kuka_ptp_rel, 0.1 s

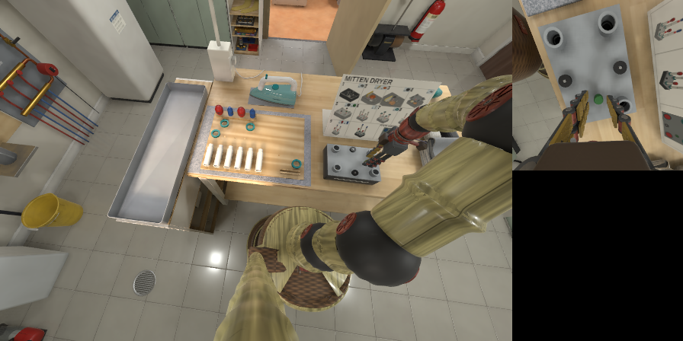R joints 39 2 32 103 0 44 -114, 409 -303 102, 0 0 -100, 96 -27 0, 38. Torso joints 216. Base. Camera 33 190 797, 38 3 -92, 6 -100 0

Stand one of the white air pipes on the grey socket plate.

PTP_REL {A1 -1.86, A2 -2.11, A3 0.14, A4 1.98, A5 0.44, A6 -0.34, A7 4.37}
